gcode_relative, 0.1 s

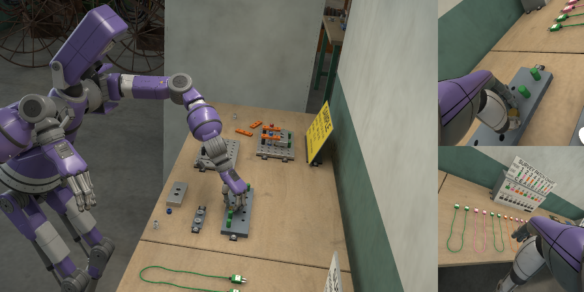R 375 -406 318, 0 0 -100, 92 -38 0, 96, tips 15 -12 123, 21 106 124, 4 106 125, -13 107 122. L 661 64 35, 0 0 -100, -94 34 0, 14, tips 15 -30 124, 24 -59 125, 7 -60 125, -10 -40 66. Base. Camera 939 -1139 954, -24 84 -48, 95 31 7

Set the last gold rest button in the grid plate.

T2 G91 G1 X0.2 Y-0.2 Z2.8 A0.0 B0.0 C0.0 S0.0
T2 M100 (thumb) 0.0 -1.3 -0.1
T2 M100 (index) -0.3 1.2 -0.3
